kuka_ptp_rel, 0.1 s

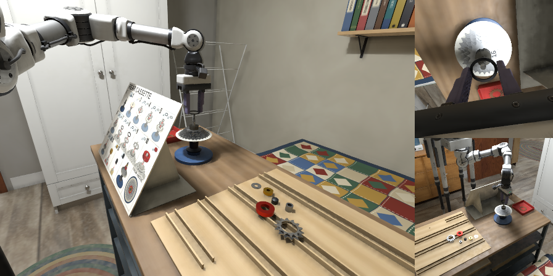R joints -58 106 94 101 74 83 -129, 745 62 188, 0 -1 -100, -100 4 0, 43. Torso joints 686. Base. Camera 344 -548 377, 56 74 -38, 80 -60 3

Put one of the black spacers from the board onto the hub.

PTP_REL {A1 0.10, A2 -0.54, A3 0.70, A4 0.24, A5 0.69, A6 -0.66, A7 -0.24}
GRIP(32.6)
